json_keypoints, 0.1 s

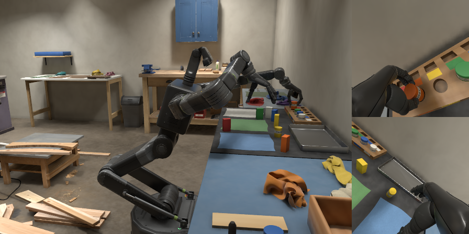R 484 -195 193, 0 0 -100, 100 0 0, 96, tips 15 -12 123, 21 106 124, 4 106 125, -13 107 122, -28 104 102. L 764 376 74, 1 1 -100, -100 -9 -1, 28, tips 16 -24 124, 24 -67 126, 6 -67 126, -10 -43 56, -22 -42 51. Base. Camera 320 -1647 459, -17 96 -24, 99 17 -2
{"right": {"points": [483.8, -194.7, 313.1, 425.5, -194.7, 193.2, 541.5, -194.8, 192.9], "thumb": [14.9, -12.0, 123.1], "index": [21.1, 105.6, 124.2], "middle": [3.9, 106.3, 125.3], "ring": [-12.6, 106.7, 121.6], "little": [-28.2, 104.3, 102.2]}, "left": {"points": [763.3, 374.7, 194.2, 740.3, 373.5, 73.9, 788.5, 377.7, 74.4], "thumb": [15.5, -23.6, 124.3], "index": [24.0, -67.0, 125.5], "middle": [6.4, -66.9, 125.6], "ring": [-10.0, -42.9, 56.2], "little": [-21.8, -41.6, 51.1]}, "base": [0.0, 0.0, 0.000]}

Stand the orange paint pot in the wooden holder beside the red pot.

{"right": {"points": [483.8, -194.9, 313.0, 425.6, -194.9, 193.1, 541.6, -194.9, 192.9]}, "left": {"points": [763.6, 374.9, 189.8, 748.0, 374.3, 69.6, 781.4, 377.2, 69.9], "thumb": [17.9, -45.7, 118.3], "index": [21.8, -55.4, 122.5], "middle": [6.0, -55.4, 121.4], "ring": [-10.2, -42.5, 55.8], "little": [-21.2, -40.8, 51.7]}}
